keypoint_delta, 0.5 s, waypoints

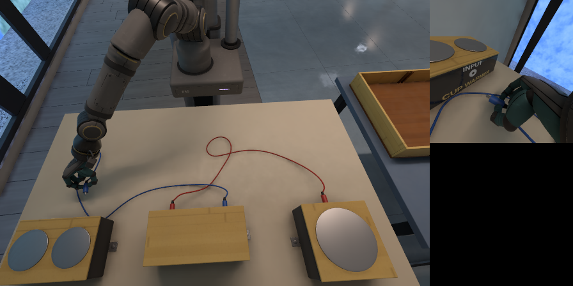R -403 570 182, 13 91 -40, -97 4 -23, 4, tips 15 27 90, 16 48 92, 6 38 53. Base. Camera 610, -2 86 51, 100 2 0

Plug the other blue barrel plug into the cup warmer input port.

R494505463472501491479500500t501508497i501493496m500500501 B500500500
